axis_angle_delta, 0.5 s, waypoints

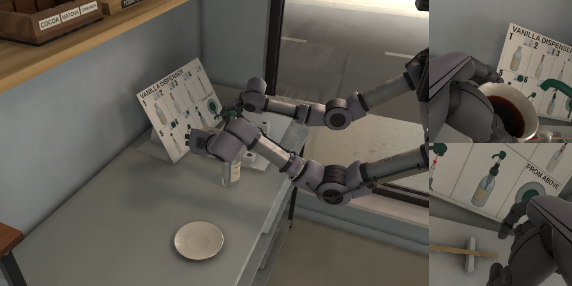R 713 -287 844, 0 0 -100, 85 -52 0, 20, tips 15 23 109, 23 71 110, 5 44 74, -11 40 66, -27 38 59. L 712 56 995, 1 -84 -54, -100 0 -1, 88, tips 15 6 125, 25 -100 126, 5 -95 126, -15 -91 121, -37 -90 109. Base. Camera 389 1059 1694, 24 -79 -57, -96 -29 0

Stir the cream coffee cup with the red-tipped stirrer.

right position: 1.0 -0.6 -2.9; gripper: 1.1; thumb: 0.0 0.4 0.0; index: 0.0 -0.8 0.0; middle: 0.0 0.0 0.0; ring: 0.0 0.0 -0.1; little: 0.0 0.0 -0.1
left position: 0.0 0.0 0.1; gripper: 7.3; thumb: 0.1 -1.6 0.3; index: 0.4 0.9 0.2; middle: -0.2 1.3 -0.1; ring: 0.0 0.0 0.0; little: 0.0 0.0 0.0
base: 0.0 0.0 0.0
